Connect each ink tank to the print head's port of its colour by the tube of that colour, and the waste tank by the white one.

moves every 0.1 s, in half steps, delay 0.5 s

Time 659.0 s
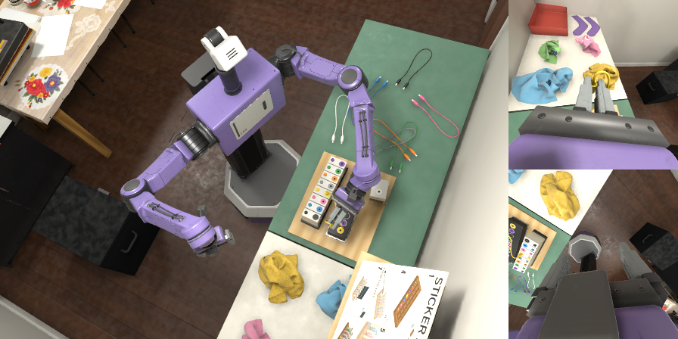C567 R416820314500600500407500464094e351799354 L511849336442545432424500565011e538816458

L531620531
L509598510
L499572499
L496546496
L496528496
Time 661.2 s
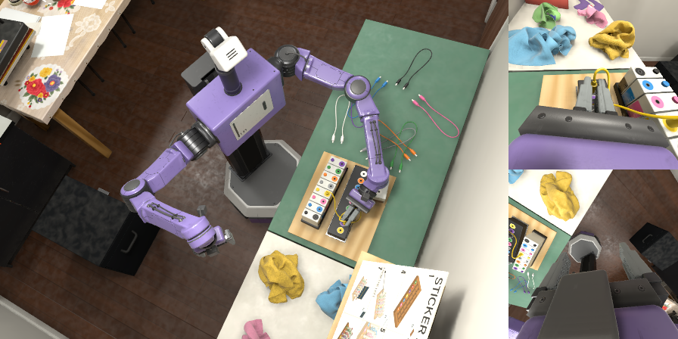C567 R415820313500600500407500464094e351799354 L519890343440542432425500566011e539839459

L499514499
L500514500
L500516500501500499500
L500518500
L500518500503500497500
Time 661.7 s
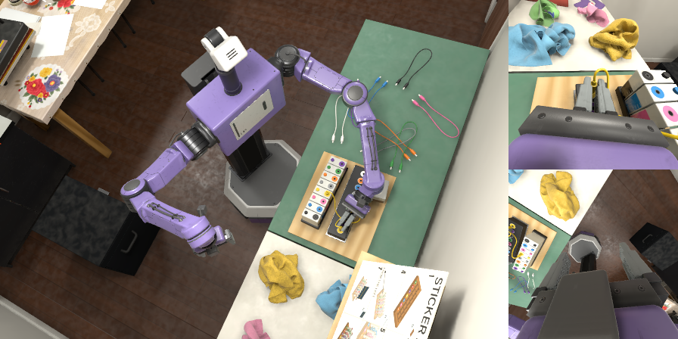C567 R415820313500600500407500464094e351799354 L517894341441542431424499565011e538841457

hold
hold
hold
L500522500
L500532500504502496500
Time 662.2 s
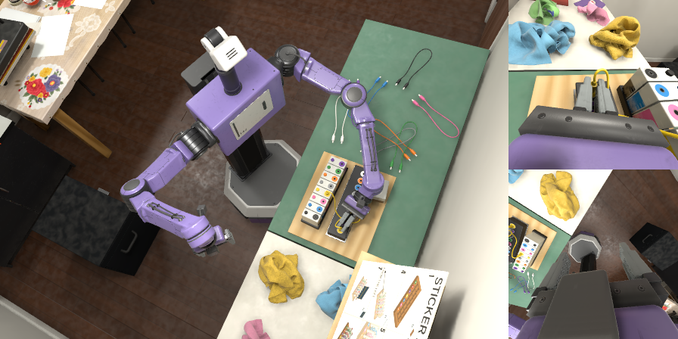C567 R415820314500600500407500464094e351799354 L517896341441542431424500565011e537843456

L500536500
L500540500506500495500
hold
hold
hold
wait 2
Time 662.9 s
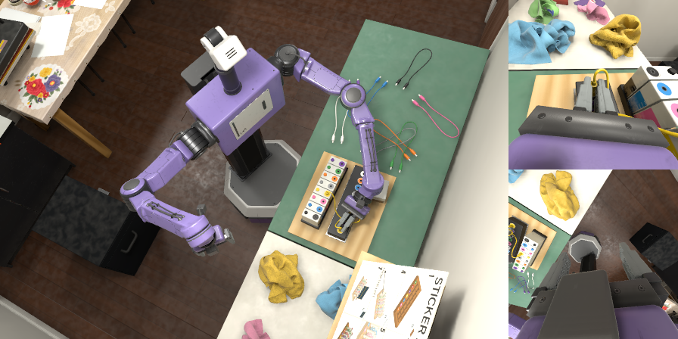C567 R415820314500600500407500464094e351799354 L517897341441543431424500565011e536843455

L500530500
L499520501504502499500
L500508503503502500500
L500504503501502501500e502506509
L500502503
L500500503
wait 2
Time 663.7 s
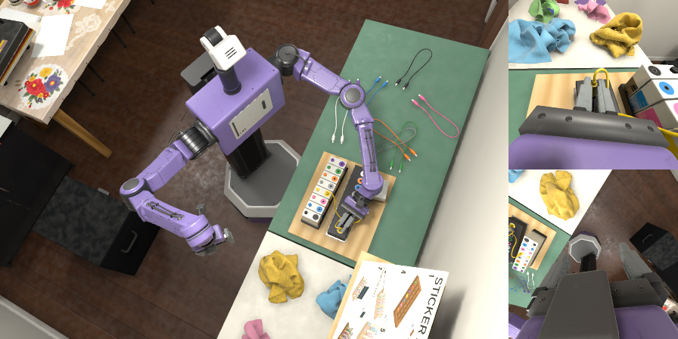C567 R415820314500600500407500464094e351800354 L517897341442543431424500565011e536843455

hold
L500500503501500501510
hold
L501500501
L500500500500500500500
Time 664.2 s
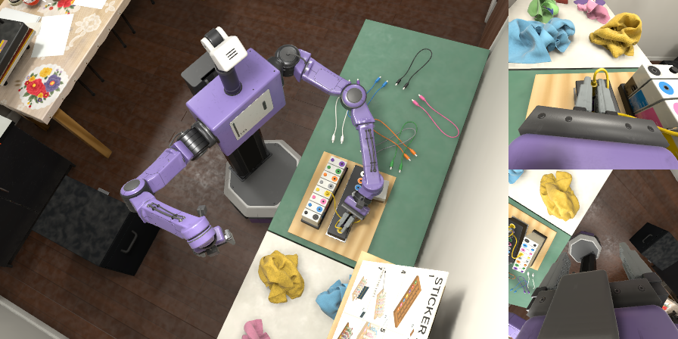C567 R415820313500600500407500464094e351799354 L517897341441543431424500565011e537844456

L503498500
L511490512
L522478524
L531468537
L535464541
L531468537
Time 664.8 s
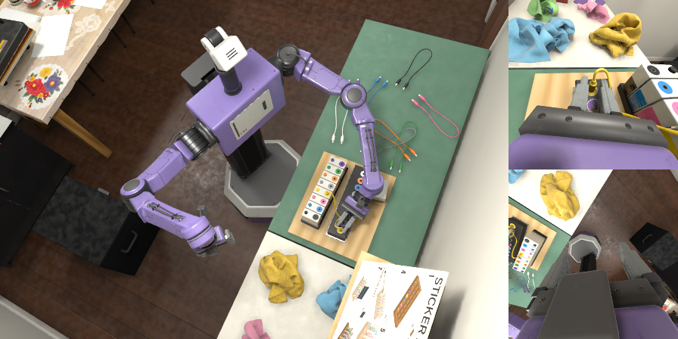C567 R415820314500600500407500464094e351799354 L517897341441543432424499565021e537844456

L524476529
L513486518
hold
hold
hold
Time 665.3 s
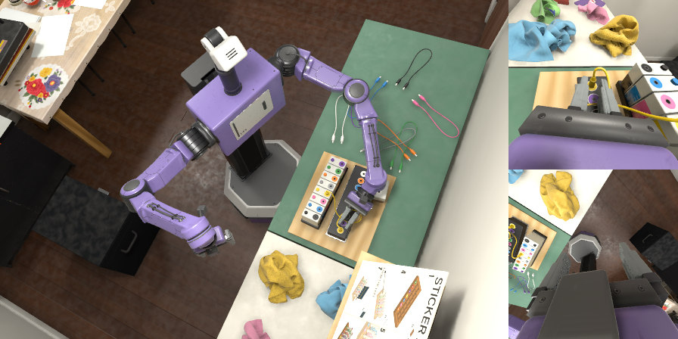C567 R415820314500600500407500464094e351799354 L522892347441543431424500565021e541840462

hold
hold
hold
L500474500500500500503
L500444500
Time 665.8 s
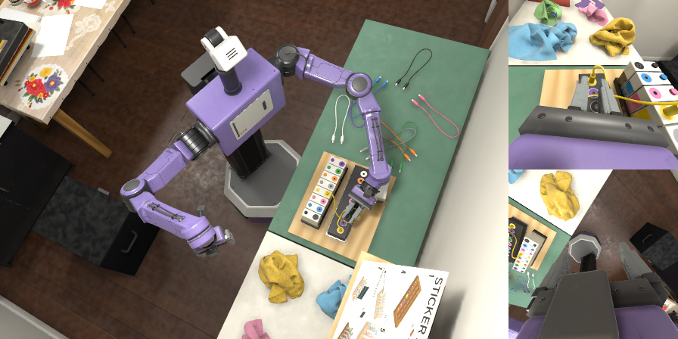C567 R415820313500600500407500464094e351799354 L524891349441543432424499565021e542839464

L501402501
L501374501e513430520
L501358501e510426520
L500356500e506428521
L500370500500500500500
L500392500
L499426501
hold
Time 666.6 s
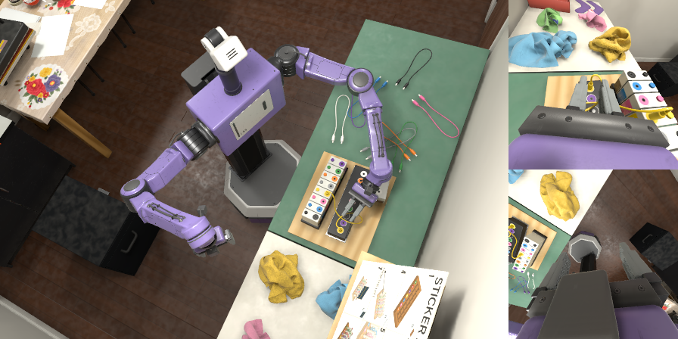C567 R415820313500600500407500464094e351799354 L524877349441543431424499565024e544829467

hold
hold
hold
hold
B500500504
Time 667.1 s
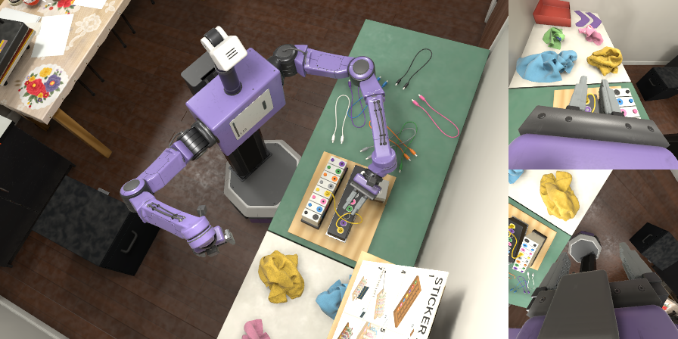C567 R415820314500600500407500464094e351799354 L524856349441543431424500565024e544820469

B500500515
B500500532
R504500502 L504500502 B500500549
R508498503 L507500505499498501500 B500500562
B500500571
B500500576
